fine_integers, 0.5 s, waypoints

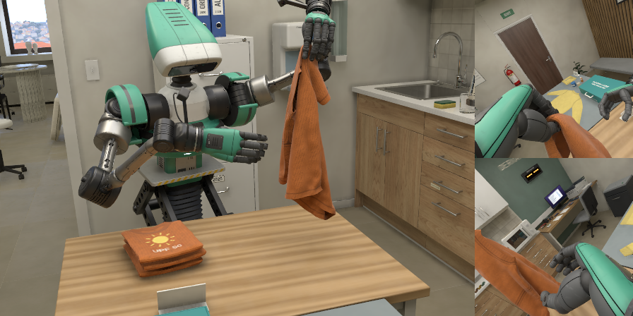R 570 -50 342, -26 93 -25, 96 27 0, 44, tips 15 17 124, 21 76 125, 4 76 125, -13 77 122, -28 79 109. L 564 125 532, 20 -37 -91, -80 47 -37, 0, tips 14 -39 125, 21 -50 126, 3 -47 125, -12 -47 122, -28 -49 110. Base. Camera 1564 -676 641, -83 48 -28, 51 86 -4
56999,-5040,34198,-11684,-15312,-8968,4369,1523,1741,12410,2116,7618,12538,387,7602,12526,-1284,7662,12176,-2796,7878,10927,56354,12459,53238,-14680,26901,-6722,0,1376,-3902,12469,2102,-4987,12550,293,-4724,12524,-1239,-4696,12192,-2777,-4860,10954,0,0,0

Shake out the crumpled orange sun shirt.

56813,-3590,33786,-11170,-15581,-8563,4357,1513,1754,12411,2129,7667,12465,411,7628,12485,-1300,7714,12205,-2789,7897,10925,56320,12732,53335,-10460,29568,-6759,0,1946,-7420,10639,1885,-2898,11574,480,-3712,12017,-1238,-4766,12190,-2775,-4946,10952,0,0,0
